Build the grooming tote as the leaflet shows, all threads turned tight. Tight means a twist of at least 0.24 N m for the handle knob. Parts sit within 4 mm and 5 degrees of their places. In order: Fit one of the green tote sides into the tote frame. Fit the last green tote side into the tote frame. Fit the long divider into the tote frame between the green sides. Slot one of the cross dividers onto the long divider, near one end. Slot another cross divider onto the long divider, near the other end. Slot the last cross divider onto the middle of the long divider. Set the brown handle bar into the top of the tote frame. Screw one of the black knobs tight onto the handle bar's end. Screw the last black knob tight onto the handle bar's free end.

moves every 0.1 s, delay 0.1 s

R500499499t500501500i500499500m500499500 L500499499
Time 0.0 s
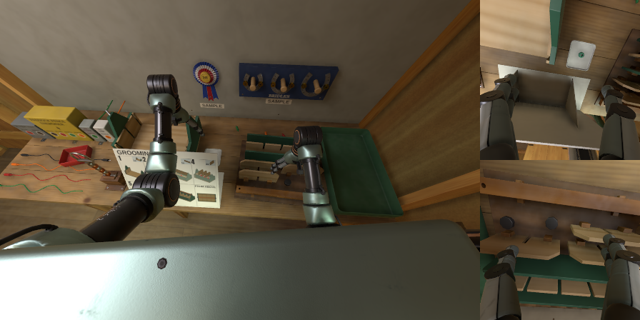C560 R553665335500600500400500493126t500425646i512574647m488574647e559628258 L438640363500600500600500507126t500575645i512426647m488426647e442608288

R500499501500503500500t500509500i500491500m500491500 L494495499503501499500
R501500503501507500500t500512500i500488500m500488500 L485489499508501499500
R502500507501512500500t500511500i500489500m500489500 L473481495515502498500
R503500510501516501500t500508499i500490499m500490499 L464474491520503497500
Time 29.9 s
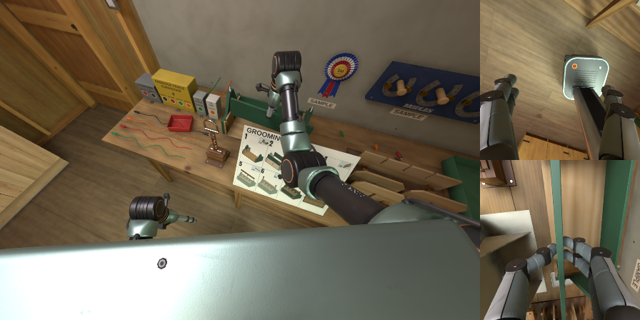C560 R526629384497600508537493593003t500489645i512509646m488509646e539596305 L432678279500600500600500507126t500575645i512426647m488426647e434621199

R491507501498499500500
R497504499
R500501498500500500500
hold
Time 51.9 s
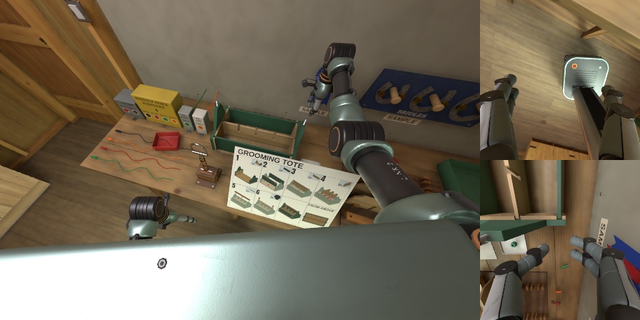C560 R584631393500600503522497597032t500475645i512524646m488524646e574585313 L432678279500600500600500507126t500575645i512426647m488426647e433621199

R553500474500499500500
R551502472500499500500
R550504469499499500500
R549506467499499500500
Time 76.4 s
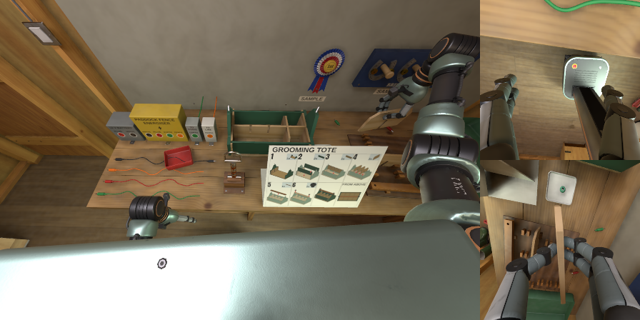C560 R635613375500600503472497596003t500490645i512510646m488510646e603576304 L432678279500600500600500507126t500575645i512426647m488426647e433621199

R458475530500483500500
R456476528500483500500
R453478526501483500500
R452481523501483499500
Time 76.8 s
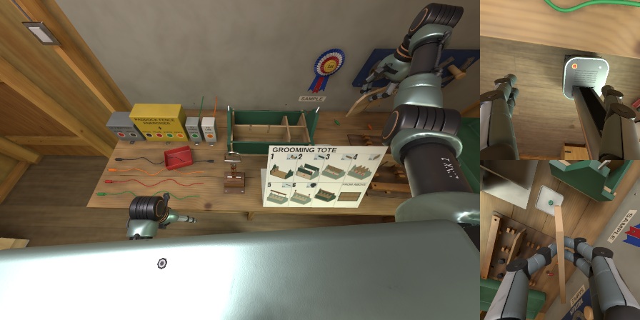C560 R615603389499600504447496584003t500490645i512510646m488510646e590566314 L432678279500600500600500507126t500575645i512426647m488426647e433621199

R449485520501483500500
R445489518501482500500
R445495514501483500500
R443498511501484500500
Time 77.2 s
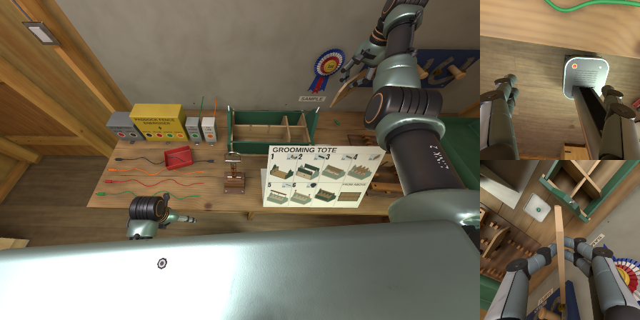C560 R594599397498600505427496568003t500490645i512510646m488510646e578563319 L432678279500600500600500507126t500575645i512426647m488426647e433621199

R443503506500485501500
R442507503500485501500
R443511500500486501500
R445513498501486500500
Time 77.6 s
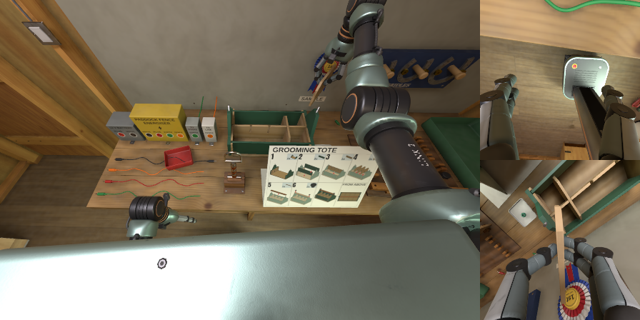C560 R570602399497600504414495552003t500490645i512510646m488510646e566567321 L432678279500600500600500507126t500575645i512426647m488426647e433621199

R446516495501487500500
R446518493500487500500
R447520491499488500500
R448521489500488500500
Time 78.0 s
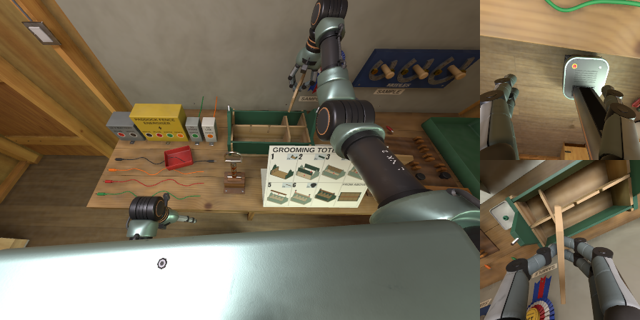C560 R551608397496600504407495537003t500490645i512510646m488510646e555575319 L432678279500600500600500507126t500575645i512426647m488426647e433621199

R449523486500488500500
R451523484499488500500
R452524483499488500500
R453525481499488500500
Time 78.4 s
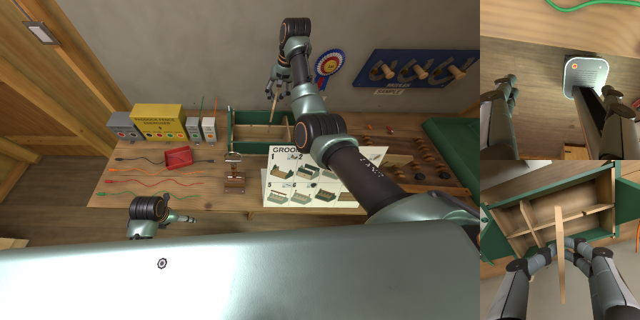C560 R530618392496600502402496520003t500490645i512510646m488510646e542583314 L432678279500600500600500507126t500575645i512426647m488426647e433621199

R456524480499488500500
R461522481499489500500
R473519486499492500500
R486515492499496500500
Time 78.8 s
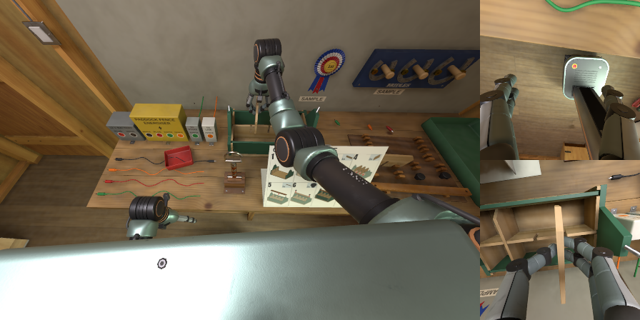C560 R512629384496600499400496503003t500490645i512510646m488510646e533588309 L432678279500600500600500507126t500575645i512426647m488426647e434621199

R495509496500498500500
R499504497
hold
Rt500521489m500482491
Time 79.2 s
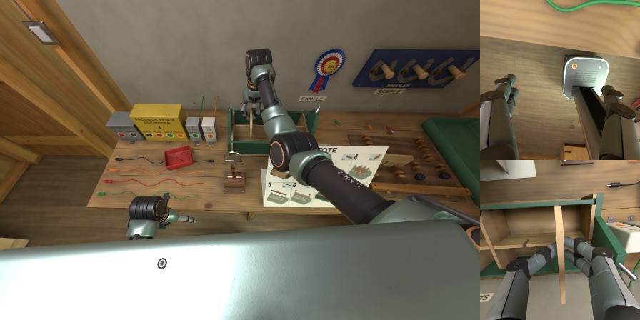C560 R510632383497600499400497501003t500490645i512510646m488510646e532589308 L432678279500600500600500507126t500575645i512426647m488426647e433621199

hold
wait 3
R502499499
R503499499
hold
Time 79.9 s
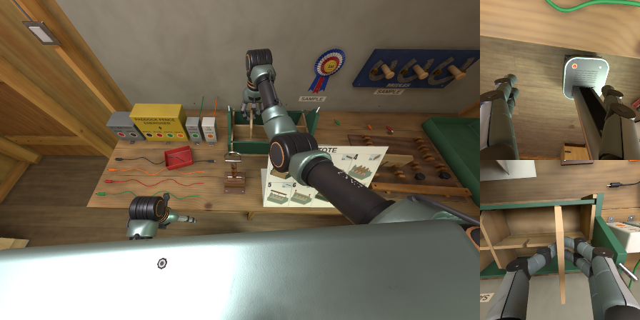C560 R510632383497600499400497502003t500490645i512510646m488510646e533589308 L432678279500600500600500507126t500575645i512426647m488426647e434621199

hold
hold
R502500498
R503502499499500501500
R503502499
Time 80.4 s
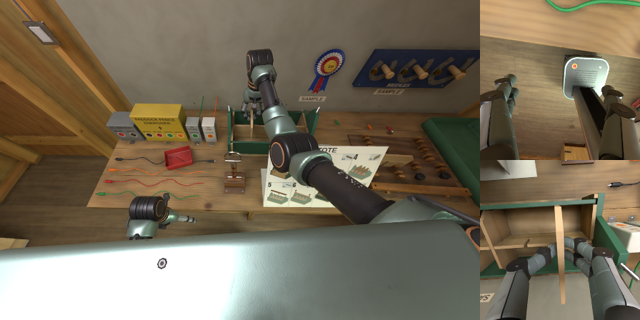C560 R511633383496600498400496502003t500490645i512510646m488510646e533589308 L432678279500600500600500507126t500575645i512426647m488426647e434621199

R502501499
R501504498500500501500
R501506499
R501506500
